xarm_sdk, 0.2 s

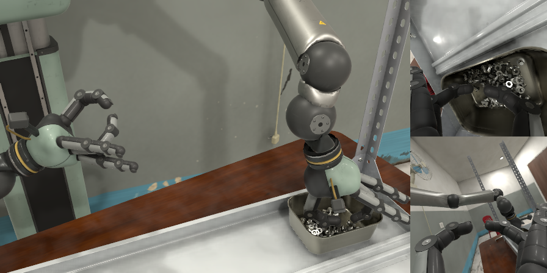R 410 81 985, 27 86 43, 94 -14 -32, 18, tips 0 -19 129, 23 99 132, 0 17 130, -23 102 130. L 652 404 769, 26 29 -92, -61 -68 -39, 15, tips 0 17 129, 23 -98 134, 0 -16 131, -23 -103 129. Camera 990 -105 1313, -72 44 -54, 53 85 0
right.set_servo_cartesian([409.8, 81.1, 985.5, -36.6, -57.7, -66.4])
right.set_gripper_position(124)
right.move_thumb(0.0, -18.6, 128.9)
right.move_index(23.0, 99.4, 132.0)
right.move_middle(0.0, 17.4, 130.0)
right.move_ring(-23.0, 102.2, 129.5)
left.set_servo_cartesian([652.2, 404.1, 769.0, -156.8, 0.1, -41.8])
left.set_gripper_position(102)
left.move_thumb(0.0, 17.1, 129.2)
left.move_index(23.0, -97.5, 133.6)
left.move_middle(0.0, -15.6, 130.8)
left.move_ring(-23.0, -102.6, 128.9)

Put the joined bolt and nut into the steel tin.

right.set_servo_cartesian([409.9, 81.0, 985.4, -36.6, -57.7, -66.4])
right.set_gripper_position(125)
right.move_thumb(0.0, -18.5, 129.0)
right.move_index(23.0, 103.1, 128.5)
right.move_middle(0.0, 17.3, 130.1)
right.move_ring(-23.0, 102.1, 129.6)
left.set_servo_cartesian([652.7, 403.8, 778.1, -156.8, 0.1, -41.8])
left.move_thumb(0.0, 17.8, 129.2)
left.move_index(23.0, -102.4, 128.9)
left.move_middle(0.0, -15.8, 130.7)
left.move_ring(-23.0, -102.0, 129.2)
